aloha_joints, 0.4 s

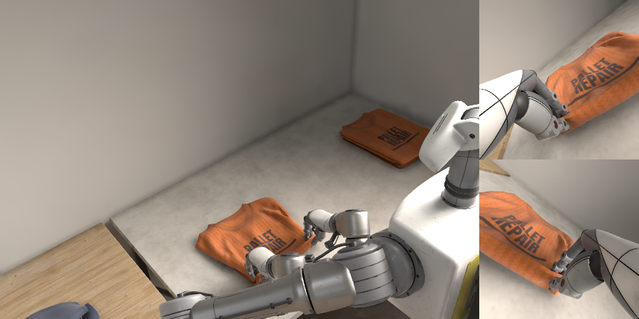R joints 18 17 -63 120 -25 -91 66, 496 -17 49, 26 1 -96, 96 2 26, 3, tips 16 37 135, 26 55 136, 6 57 137, -11 51 131. L joints 49 61 -101 134 -14 -82 112, 494 196 50, 27 1 -96, -96 -1 -27, 2, tips 16 -35 135, 26 -52 135, 9 -55 137, -11 -52 132. Torso joints 746. Base. Camera -292 746 1195, 67 -44 -60, -60 -80 -8
[0.850, 1.061, -1.761, 2.334, -0.240, -1.431, 1.954, 0.02, 0.016, -0.035, 0.135, 0.026, -0.052, 0.135, 0.009, -0.055, 0.137, -0.011, -0.052, 0.132, 0.322, 0.301, -1.096, 2.094, -0.430, -1.594, 1.146, 0.03, 0.016, 0.037, 0.135, 0.026, 0.055, 0.136, 0.006, 0.057, 0.137, -0.011, 0.051, 0.131, 0.746, 0.000, 0.000, 0.000]

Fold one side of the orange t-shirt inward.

[0.812, 1.048, -1.770, 2.317, -0.260, -1.424, 1.962, 0.00, 0.022, -0.080, 0.113, 0.018, -0.029, 0.123, 0.005, -0.039, 0.128, -0.011, -0.052, 0.132, 0.288, 0.304, -1.111, 2.081, -0.440, -1.578, 1.158, 0.00, 0.022, 0.082, 0.112, 0.018, 0.029, 0.123, 0.005, 0.041, 0.128, -0.011, 0.052, 0.132, 0.747, 0.000, 0.000, 0.000]
